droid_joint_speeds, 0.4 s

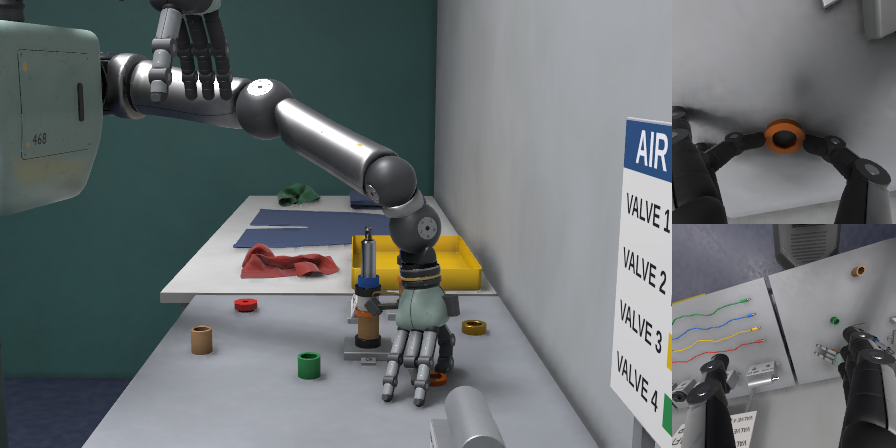R joints -21 147 52 110 -82 53 61, 433 -220 437, 0 0 -100, 0 100 0, 126, tips 0 -75 145, 23 74 147, 0 74 147, -23 74 147. L joints 86 -7 -128 35 -54 23 34, 708 32 1, 14 -6 -99, 34 94 -1, 38, tips 0 29 129, 23 -101 130, 0 -27 130, -23 -94 136. Torso joints 705. Base. Camera 800 -1115 445, -20 96 -18, 98 21 0

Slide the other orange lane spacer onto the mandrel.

[0.00, 0.00, 0.00, 0.00, 0.00, 0.00, 0.00, 0.00, 0.000, 0.000, 0.000, 0.000, 0.000, 0.000, 0.000, 0.000, 0.000, 0.000, 0.000, 0.000, 0.03, 0.02, 0.02, 0.04, -0.02, -0.01, 0.00, 0.82, 0.000, 0.000, 0.000, 0.000, 0.003, 0.002, 0.000, 0.000, 0.000, 0.000, 0.007, 0.004, 0.000, 0.000, 0.000, 0.000]
